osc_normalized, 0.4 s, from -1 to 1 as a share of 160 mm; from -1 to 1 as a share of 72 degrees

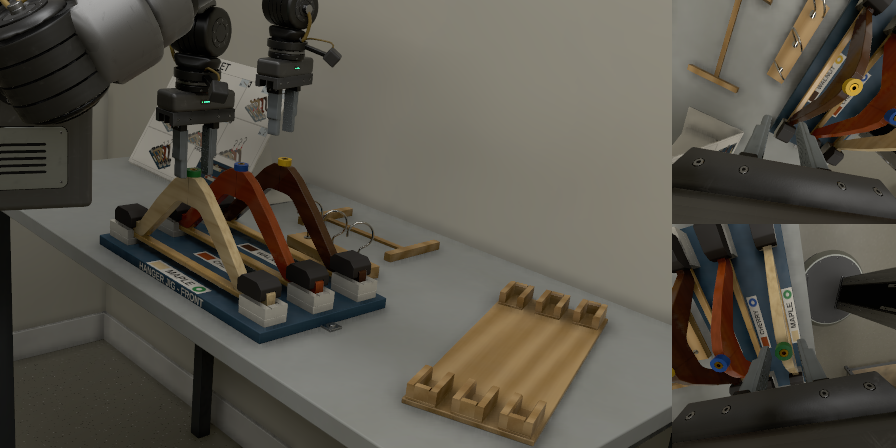R 335 70 1013, 0 0 -100, -96 -28 0, 37. L 541 220 1043, 0 0 -100, -84 -54 0, 35. Base. Camera -73 -1178 1359, 45 84 -30, 89 -44 9

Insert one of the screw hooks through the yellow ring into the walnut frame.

[0.003, -0.015, 0.110, 0.000, 0.000, 0.000, 0.28, 0.027, -0.015, -0.037, 0.000, 0.001, 0.042, 0.46, 0.000, 0.000, 0.000]
